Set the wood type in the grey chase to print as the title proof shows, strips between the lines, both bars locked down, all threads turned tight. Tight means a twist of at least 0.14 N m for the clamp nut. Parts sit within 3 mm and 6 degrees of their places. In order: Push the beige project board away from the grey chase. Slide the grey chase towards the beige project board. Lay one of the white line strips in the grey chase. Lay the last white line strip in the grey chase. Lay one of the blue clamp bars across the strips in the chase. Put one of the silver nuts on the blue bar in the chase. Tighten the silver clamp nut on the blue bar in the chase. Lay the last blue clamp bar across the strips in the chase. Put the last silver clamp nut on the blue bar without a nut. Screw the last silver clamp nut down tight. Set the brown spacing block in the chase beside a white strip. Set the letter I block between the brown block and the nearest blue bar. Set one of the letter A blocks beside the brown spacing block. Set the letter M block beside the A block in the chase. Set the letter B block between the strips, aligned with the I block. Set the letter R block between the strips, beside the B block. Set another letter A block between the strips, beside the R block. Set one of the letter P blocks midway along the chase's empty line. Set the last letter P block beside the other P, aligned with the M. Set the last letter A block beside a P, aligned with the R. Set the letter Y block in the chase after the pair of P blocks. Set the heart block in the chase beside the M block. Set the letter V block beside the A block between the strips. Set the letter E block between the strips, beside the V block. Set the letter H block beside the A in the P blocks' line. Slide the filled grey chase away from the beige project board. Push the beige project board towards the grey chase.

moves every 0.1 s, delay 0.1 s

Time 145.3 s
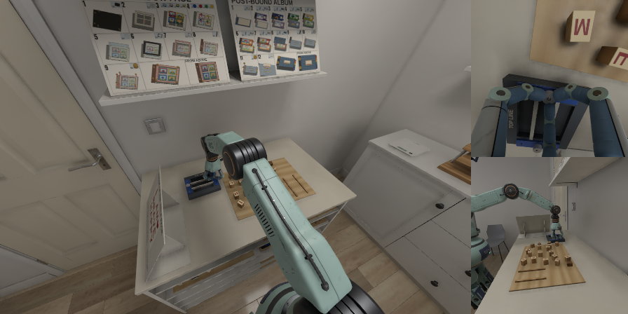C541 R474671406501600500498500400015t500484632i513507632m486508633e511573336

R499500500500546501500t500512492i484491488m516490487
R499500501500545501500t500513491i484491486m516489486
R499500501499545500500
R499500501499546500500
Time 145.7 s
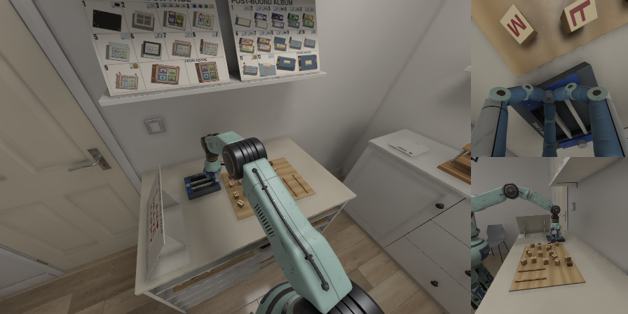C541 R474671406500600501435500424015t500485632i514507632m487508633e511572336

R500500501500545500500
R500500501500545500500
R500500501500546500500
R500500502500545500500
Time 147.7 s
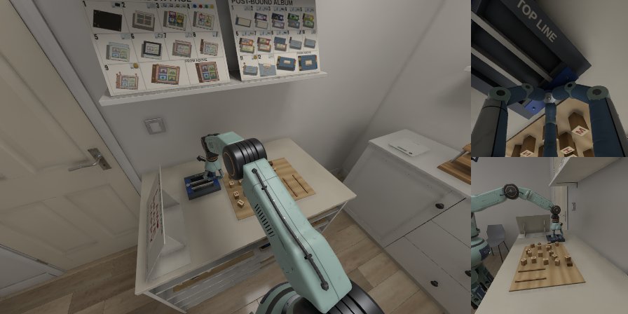C541 R474671406501600500585499553015t500484633i515505632m488510632e511573336

R500500501
hold
hold
hold
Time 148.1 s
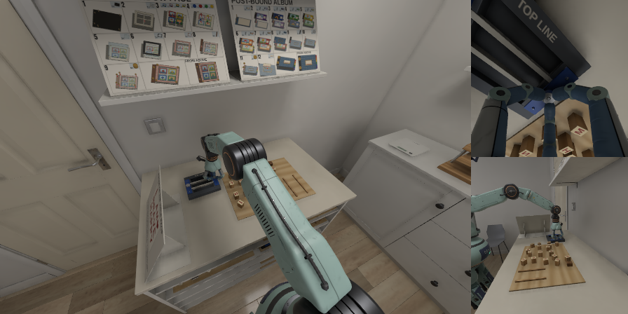C541 R474671406501600500580499560015t500484633i513506632m487508633e511573336

R501501499500507500500t500514490i481495486m514484486
R502502499500514501500m515484485
R502502499500517501500t500514489i480495485
R501502499500517500500
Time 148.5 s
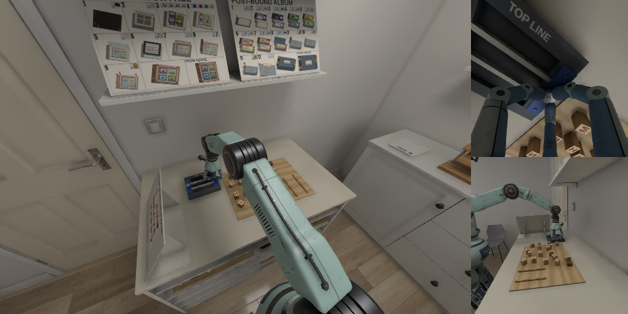C541 R474671406500600500587500549015t500484633i514505632m488509633e511573336

R501502500500511500500m512482485
Ri478497484
hold
hold
R500500500500500500500
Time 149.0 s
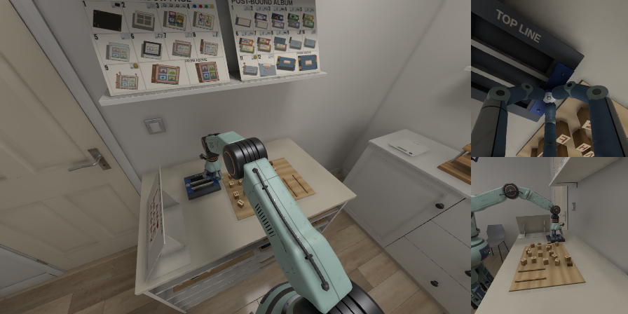C541 R474671406500600500592500539015t500484633i515504632m488508632e511572336

Ri477498484
hold
Rt500515489m512482486
R500501500500498500500t500509494i487496492m509491492
R501501500500490500500t500502499i497500499m502498499
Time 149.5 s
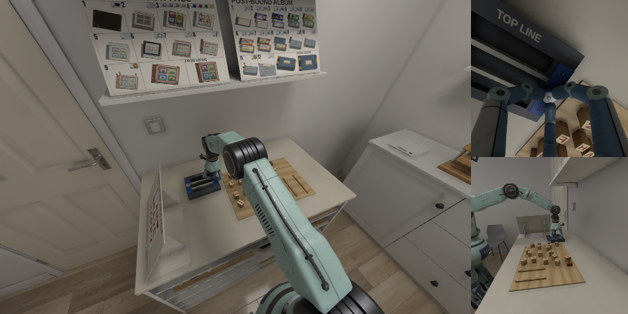C541 R474671406500600500592500539015t500484633i515504632m488508632e511572336

R501502500500485500500t500498500i501501500m499501500
Rt500496500i504502500m497502500
R500502500500498500500t500492500i507504500m493504500
R500501500t500493500i506506500m492504500
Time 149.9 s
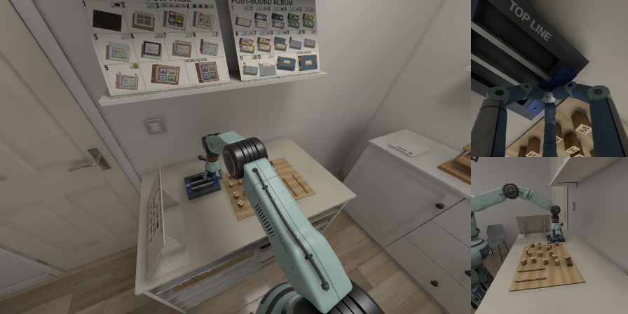C541 R474671406500600500585500553018t500482633i516505632m487509632e511572336

Rt500497500i504505500m495502500
Ri500503500
hold
R500498500t500499499i500501500m498501500
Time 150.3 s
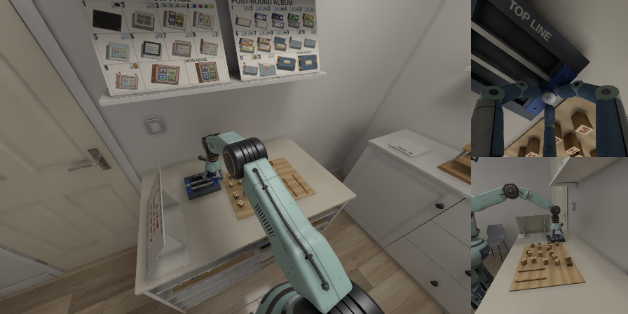C541 R474672406500600500585500553031t500476633i521511632m480512632e511572336

R500493500
R506487502500498500500t500499500
R519480507500495500500
R534479514501492500500
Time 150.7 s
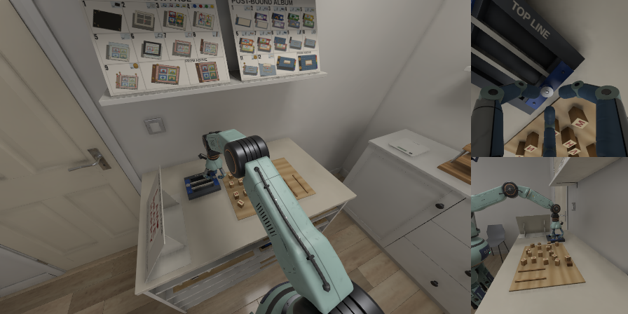C541 R478666407500600501583500556033t500475632i521512632m479513632e514569336

R549488519501489499500
R559496523501486499500
R561499524502484499500
R562499524502483499500
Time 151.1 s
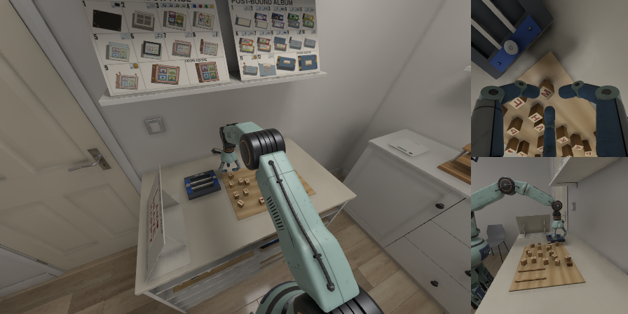C541 R499663416500600502572499569033t500475633i521512632m479513632e522566338

R562500524502483499500
R561501524502482499500
R561500524502482499500
R563500524502483499500
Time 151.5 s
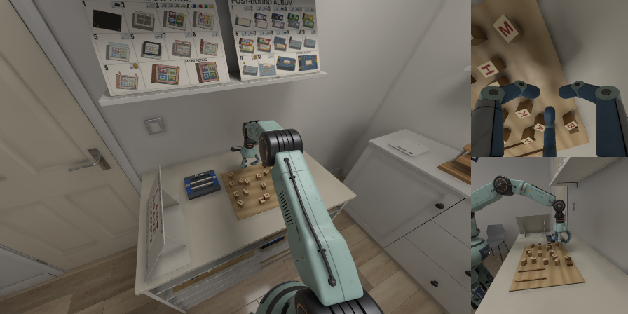C541 R526663427500600504551496586033t500475633i521512632m479513632e536568343

R561501524502484498500
R558503523502486498500
R550508519502489499500
R538512515502492499500
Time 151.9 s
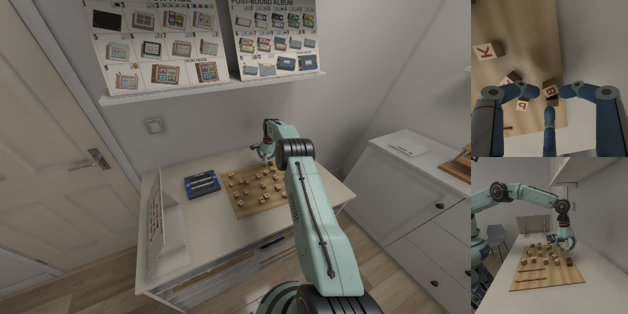C541 R552663437500600507530494595033t500475633i521512632m479513632e550579348

R521512509501495499500
R507509503
hold
hold
